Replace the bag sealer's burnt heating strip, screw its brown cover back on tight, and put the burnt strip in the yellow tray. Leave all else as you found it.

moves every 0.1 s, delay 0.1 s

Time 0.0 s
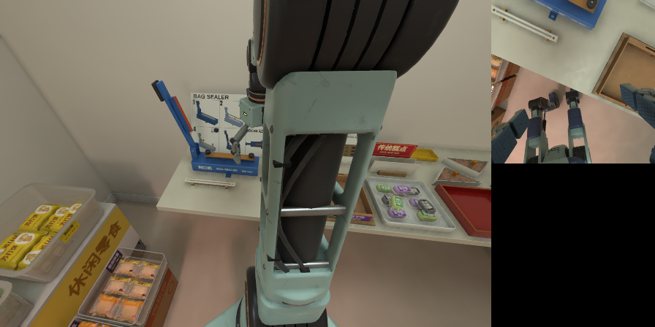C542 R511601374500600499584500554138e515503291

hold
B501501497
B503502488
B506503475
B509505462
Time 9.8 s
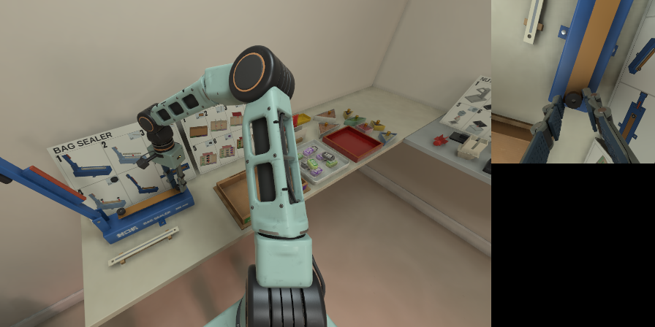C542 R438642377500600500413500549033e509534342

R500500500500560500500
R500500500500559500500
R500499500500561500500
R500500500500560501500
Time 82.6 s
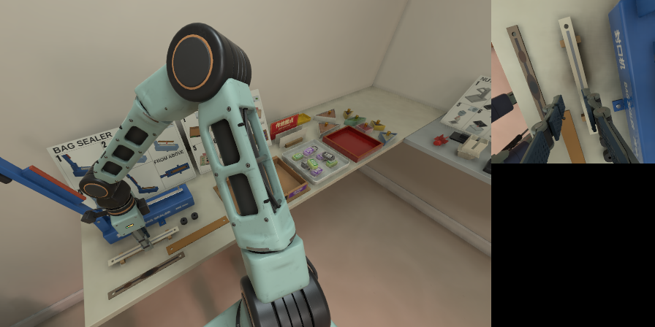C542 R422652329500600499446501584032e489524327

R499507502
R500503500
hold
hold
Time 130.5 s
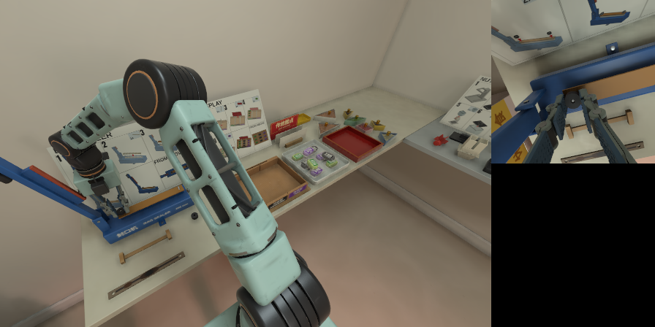C542 R396642350498600499590503544023e472532326

hold
hold
hold
R500500502500502501513
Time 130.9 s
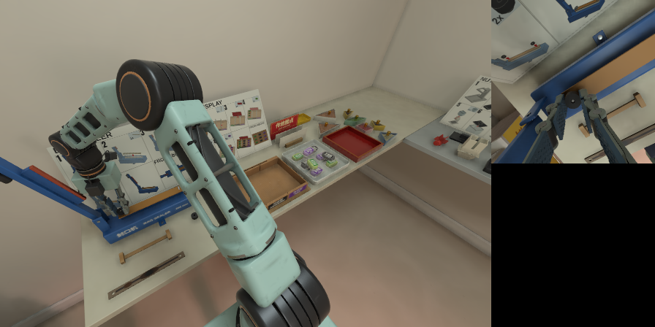C542 R396642350498600498597503525023e471532324

hold
hold
R500500499
R500495499500498500500
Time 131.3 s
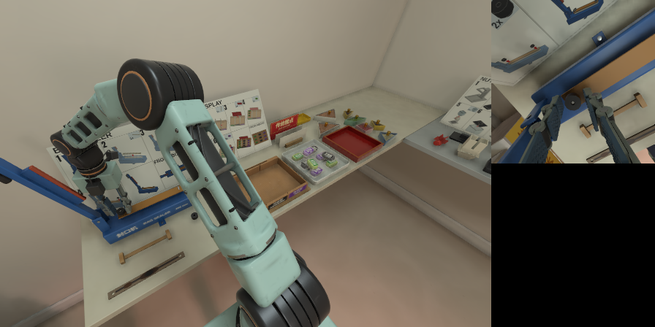C542 R396642350497600498597503523037e471532324

R501487499500494500500
R511483501501484500500
R528486504501468499500
R543494506501458499500
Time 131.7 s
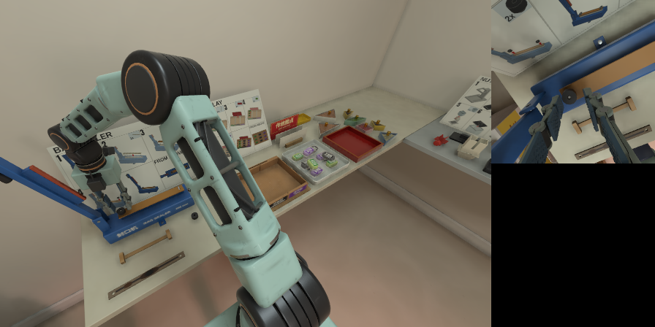C542 R401636351498600499588503547037e477527323

R554501508501454499500
R559505508501454500500e545486507
R560506508501454499500e546489506
R559507508501455499500
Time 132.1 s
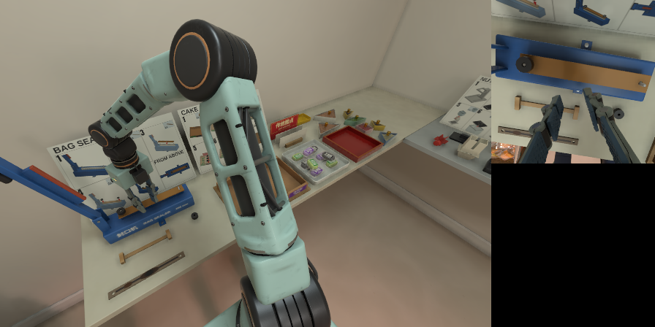C542 R423637354498600499545501589037e491522325

R559507508501455498500
R556513508501453498500
R546523507500454498500
R532531504500461498500
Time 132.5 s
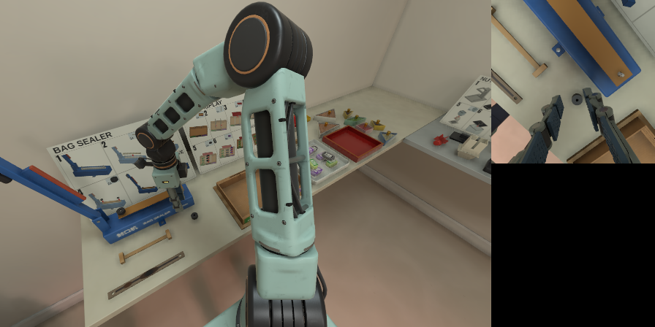C542 R449644358499600500471500596037e512519327

R515532502500472499500
R503526500500484499500
R500517500
R500508501
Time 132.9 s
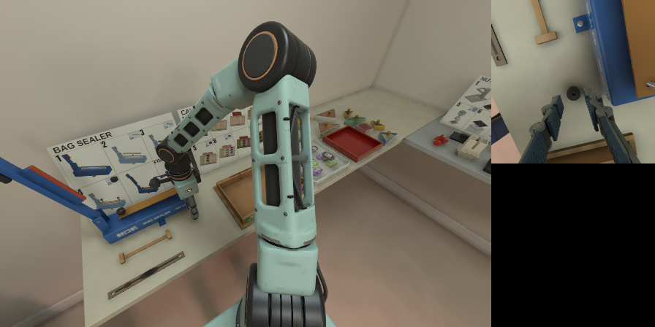C542 R453654358500600500445500584037e514524333

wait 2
R500500500
hold
R500503500
R500507500e501505506
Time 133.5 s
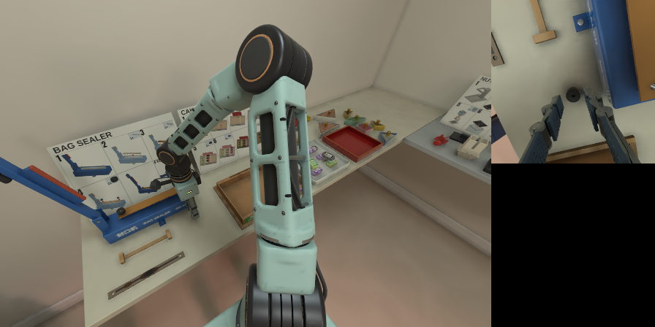C542 R453655358500600500446500584037e512525334

R500511500
R500513500
R500512500
R500507500
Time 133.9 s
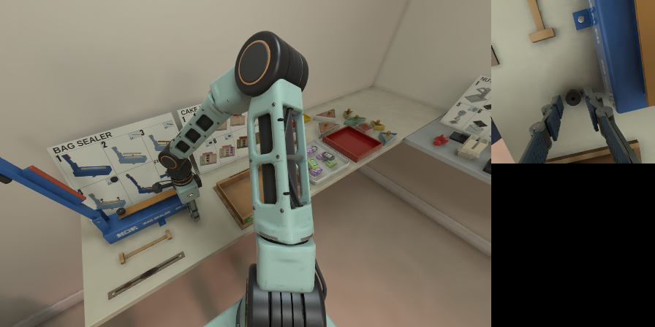C542 R453660358500600500446500584037e512528337

R500502500500500500464
hold
hold
hold
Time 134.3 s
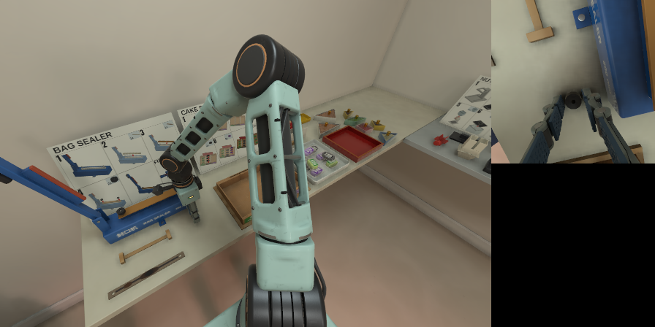C542 R453662358500600500446500584025e511529338

hold
hold
hold
hold
R500494500
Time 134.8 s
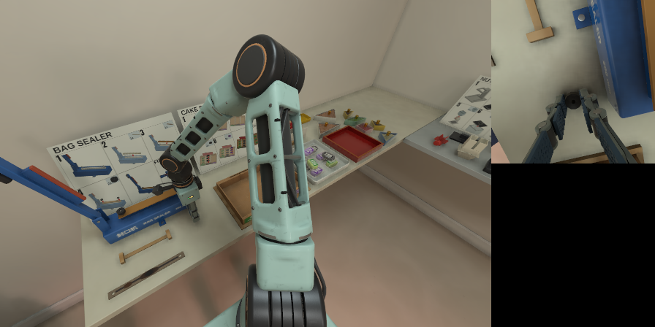C542 R453662358500600500446500584024e511529338

R500486500500499500500
R500476501500496500500
R498467502500491500500
R491460511500478500500
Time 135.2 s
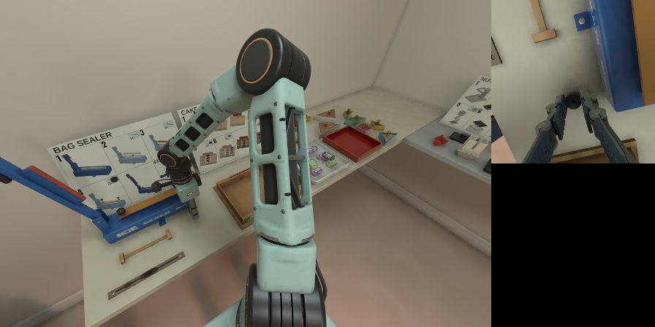C542 R453656358500600500443500583024e513526335

R483458521500465500500
R476466530499460499500
R472477534500459499500
R473488531500458500500e494529527
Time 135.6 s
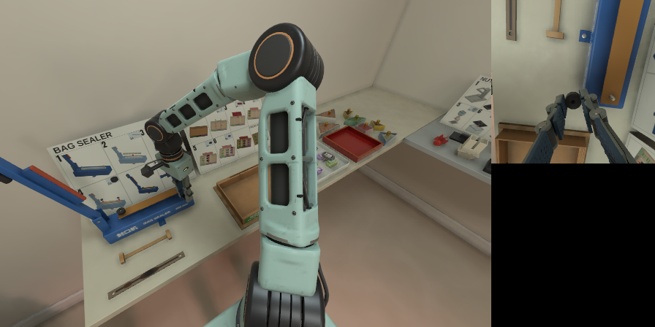C542 R446639366500600500413500550024e517526335

R479495524500461500500e495527524
R489502515501472500500
R496506505501485501500
R499505500501494501500
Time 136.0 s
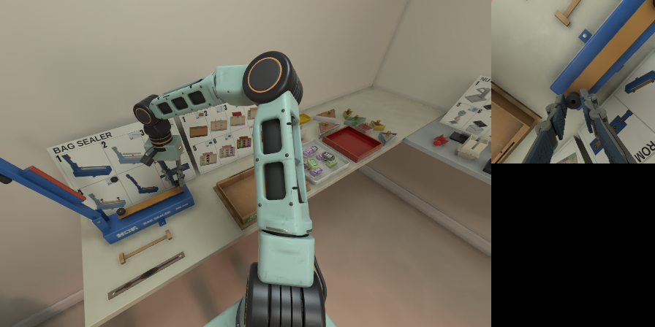C542 R438636376501600499400501498024e514537345

hold
R500500500
hold
R500500500
R500502500
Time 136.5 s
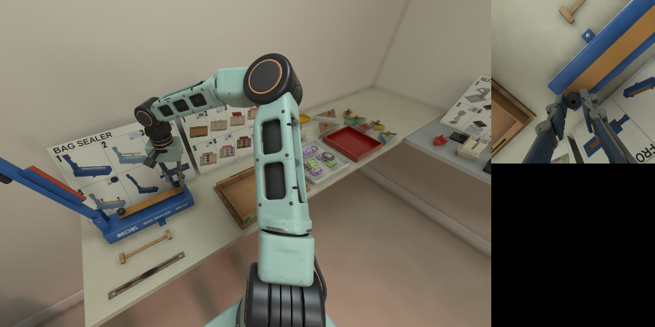C542 R438637377500600500400500493024e515538345

R500504500
R500504500
R500504500
R500505499
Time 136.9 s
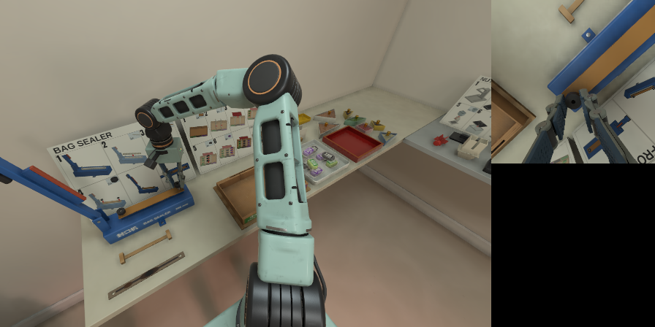C542 R437639377500600500400500493024e515538346

R500506500
R500506500
R500505500
R500503500
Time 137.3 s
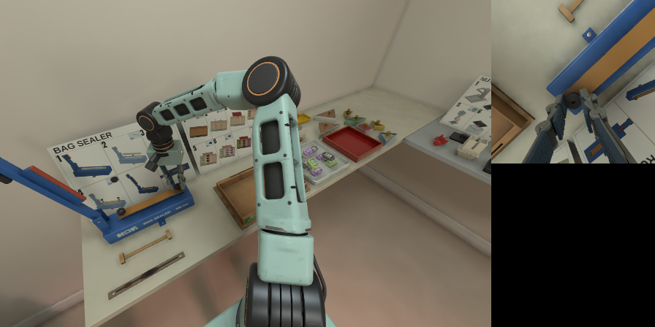C542 R437641376500600500400500493024e514539346

hold
hold
R500502500500524500500
R500501500500549500500
R500501500500559500500e488487489
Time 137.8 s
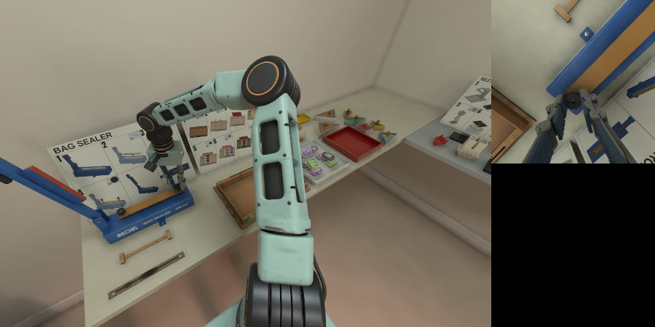C542 R437641376500600500400500507024e513538345

R500501500499561500500
R501501500499560500500
R501501500500560500500
R501501500500560500500
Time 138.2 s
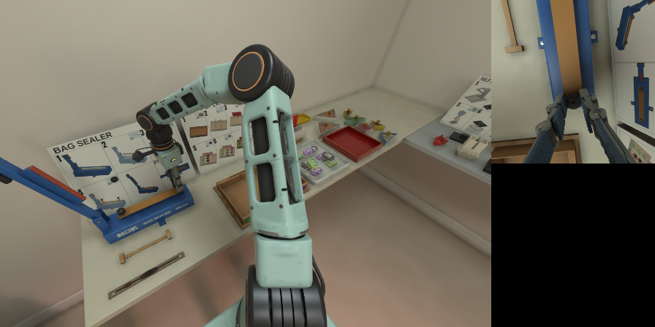C542 R437641377500600500442500582024e508532340

R501501500500561500500e487490488
R501501499500561500500
R501501499500560500500
R501501499500560500500
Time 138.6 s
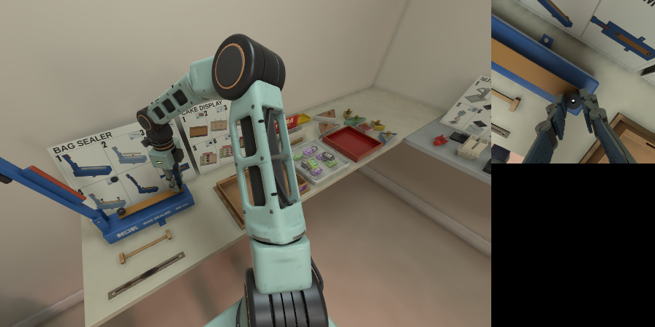C542 R437641377499600500539500592024e500526333

R501501499499560500500
R501501499499560500500e487495490
R500501499500560500500
R500501499500560500500
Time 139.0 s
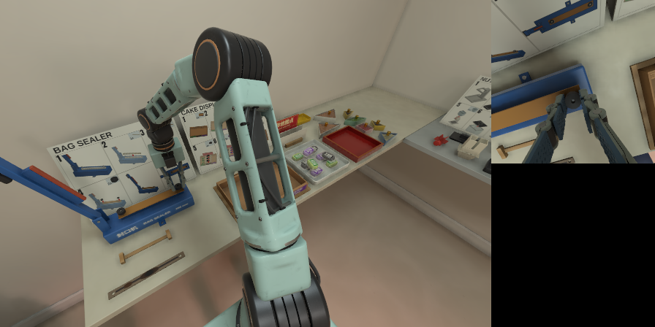C542 R437641377499600500593501538024e496524330

R500501499499560500500
R501501499499560500500
R500501499500559500500e488498491
R500501499500560500500
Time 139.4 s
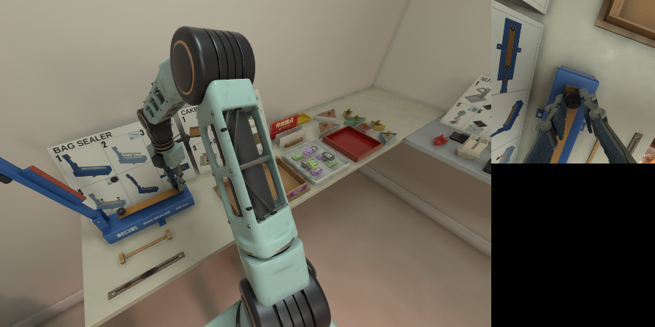C542 R438641377500600500587500451023e489522325

R500501499500559501500
R500501499500560501500
R500501499500561500500
R500501499500560500500
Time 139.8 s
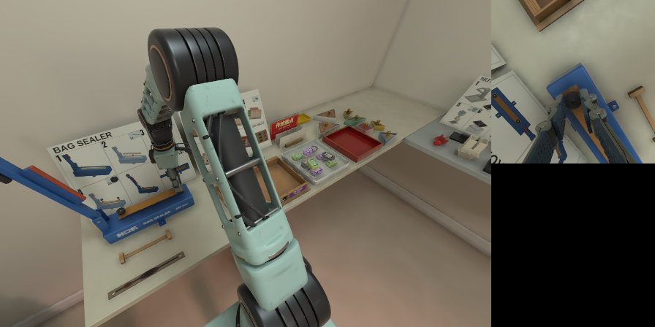C542 R438641377500600500516500401023e484522320

R500501499500555500500e490500493
R500501499500534500500
R500501500500513500500
hold
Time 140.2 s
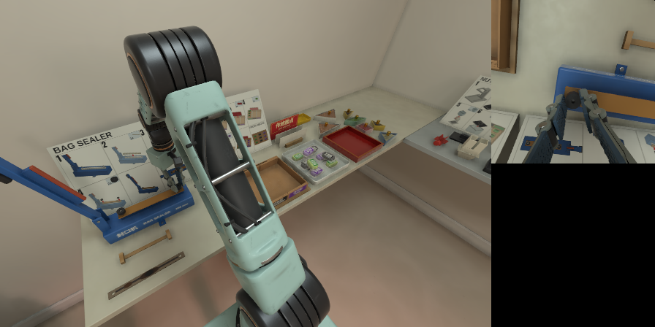C542 R438641377500600500445500416023e480521317

hold
R500501500500500500510
hold
R500501500500499500500
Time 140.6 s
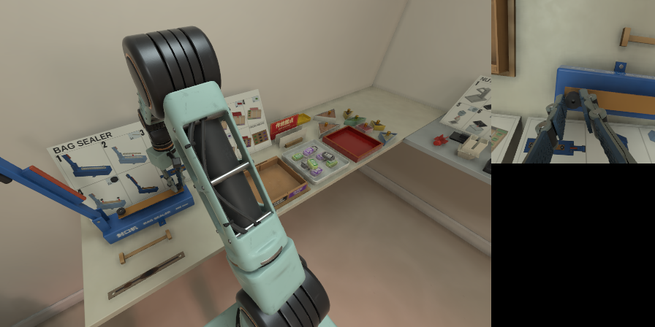C542 R438641377500600500443500418026e480522317

hold
R500500500500496500500
R500500500500475500500
R500499500500452500500
